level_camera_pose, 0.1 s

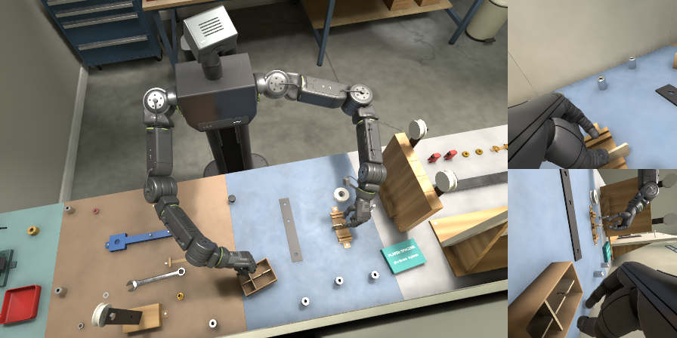R -63 1004 154, 31 80 -52, 90 -8 43, 5, tips 13 27 104, 13 52 105, 5 36 62, -8 34 55, -18 32 50. L 285 1024 332, -41 91 -8, -18 1 98, 7, tips 12 -25 105, 13 -53 105, 5 -37 62, -8 -34 55, -18 -33 50. Base. Camera 1098, -4 88 48, 100 5 0
R484751289531580448590492543005t500500500i500500500m500500500r500500500l500500500 L571756333459591492482501598007t500500500i500500500m500500500r500500500l500500500 B500500500

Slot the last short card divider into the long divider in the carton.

R484751289532580448590492543005i499500500m500500499l500500499 L570759333459591492482501598007i500501500m500500499r500500499
